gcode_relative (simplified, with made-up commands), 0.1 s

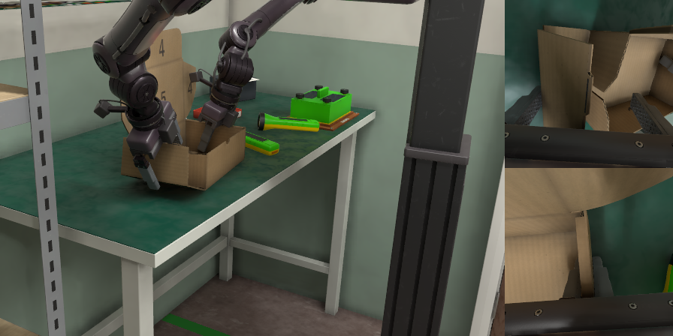R 434 -101 22, 36 0 -93, 1 -100 1, 9. L 403 152 63, 0 -54 -84, 2 -84 54, 110. Base. Camera -151 1157 458, 32 -89 -33, -93 -36 4

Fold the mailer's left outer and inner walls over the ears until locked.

T1 G91 G1 X0.0 Y0.0 Z0.0 A0.0 B0.0 C0.0 S8.2
T2 G91 G1 X0.4 Y-3.2 Z8.7 A-2.3 B0.4 C-0.1 S110.0
